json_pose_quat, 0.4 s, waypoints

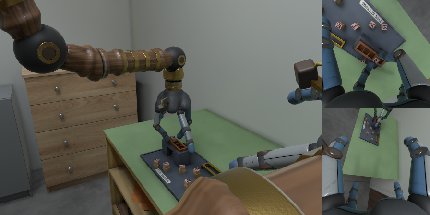R 622 -36 298, 15 75 -64, 97 -22 -3, 195, tips 0 -110 179, 109 0 179, 0 109 179, -109 0 179. L 584 519 94, 0 0 -100, -99 -12 0, 29, tips 0 24 179, 142 0 161, 0 -25 179, -144 0 160. Camera 327 -293 508, 24 91 -34, 97 -26 -1
{"right": {"position": [0.622, -0.036, 0.298], "rotation": [0.274, -0.711, -0.560, -0.325], "gripper": 0.195, "thumb": [0.000, -0.110, 0.179], "index": [0.109, 0.000, 0.179], "middle": [0.000, 0.109, 0.179], "ring": [-0.109, 0.000, 0.179]}, "left": {"position": [0.584, 0.519, 0.094], "rotation": [0.000, -0.750, 0.661, 0.002], "gripper": 0.029, "thumb": [0.000, 0.024, 0.179], "index": [0.142, 0.000, 0.161], "middle": [0.000, -0.025, 0.179], "ring": [-0.144, 0.000, 0.160]}}

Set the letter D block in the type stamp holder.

{"right": {"rotation": [0.275, -0.710, -0.561, -0.326]}, "left": {"position": [0.598, 0.518, 0.127], "rotation": [0.001, -0.614, 0.790, 0.001], "gripper": 0.028, "index": [0.146, 0.000, 0.158], "middle": [0.000, -0.024, 0.179], "ring": [-0.145, 0.000, 0.159]}}
